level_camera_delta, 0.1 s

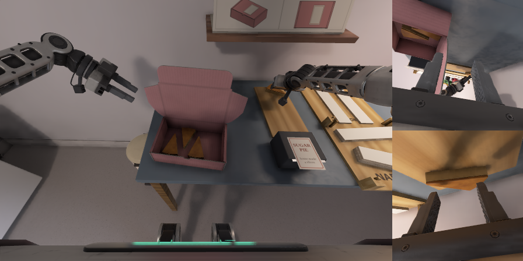R 397 431 580, 16 72 68, -97 0 23, 53. L -225 330 409, 70 71 1, -2 0 100, 42. Base. Head 0 53. Camera 489, 0 80 60, 100 0 0

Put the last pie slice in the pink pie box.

R500500500 L500500500 B509500500
